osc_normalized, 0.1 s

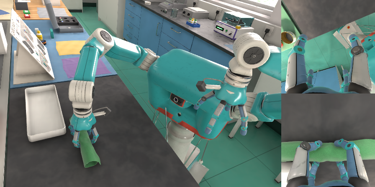R 593 -138 21, 1 -1 -100, 93 37 0, 49, tips 0 -29 124, 30 0 124, 0 33 124, -34 0 124. L 377 228 241, 0 0 -100, 0 -100 0, 126, tips 0 73 123, 73 0 123, 0 -73 123, -73 0 123. Base. Camera 890 309 605, -66 -49 -57, -65 75 12

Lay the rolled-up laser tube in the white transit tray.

[0.000, 0.000, 0.000, 0.000, 0.000, 0.000, 0.46, 0.000, 0.000, 0.000, 0.000, 0.000, 0.000, 0.000, 0.000, 0.000, 0.000, 0.000, 0.000, 0.000, 0.000, 0.000, 0.000, 0.000, 0.000, -1.00, 0.000, 0.000, 0.000, 0.000, 0.000, 0.000, 0.000, 0.000, 0.000, 0.000, 0.000, 0.000, 0.000, 0.000, 0.000]
